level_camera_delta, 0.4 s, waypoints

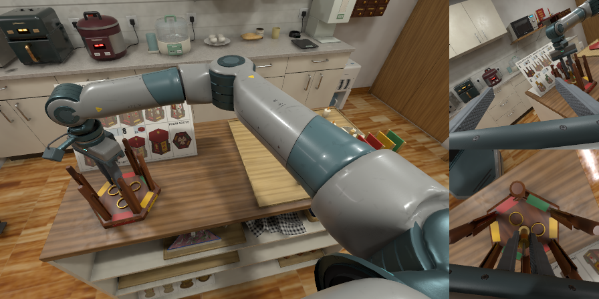R -314 491 363, 0 100 0, -89 0 46, 21. L -608 289 64, 24 7 97, 92 31 -25, 128. Base. Head -28 45. Camera 581, 0 70 71, 100 0 0

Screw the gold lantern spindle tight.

R501500501501614499494 L500500500500500500500 B500500500
